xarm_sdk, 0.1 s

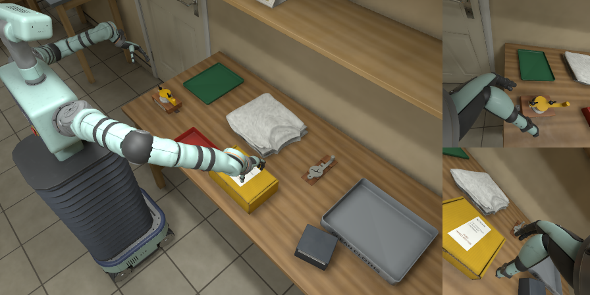R 412 -641 242, 2 0 -100, 100 -1 2, 72, tips 13 -3 105, 18 82 106, 3 82 106. L 495 222 222, -12 -77 -62, -88 -21 43, 81, tips 12 10 103, 18 -88 105, 3 -89 105. Base. Camera -90 -1116 1269, 38 49 -78, 75 -66 -4
right.set_servo_cartesian([412.2, -641.2, 241.7, 178.8, 0.1, 89.2])
right.set_gripper_position(764)
right.move_thumb(13.0, -3.3, 104.7)
right.move_index(18.1, 81.7, 105.6)
right.move_middle(3.2, 81.8, 105.8)
left.set_servo_cartesian([495.0, 221.8, 222.3, 145.5, -40.7, -52.3])
left.set_gripper_position(850)
left.move_thumb(12.4, 10.4, 103.3)
left.move_index(17.9, -88.0, 104.6)
left.move_middle(3.1, -89.3, 104.9)
base.move(0.0, 0.0, 0.0)

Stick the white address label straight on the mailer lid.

finish()
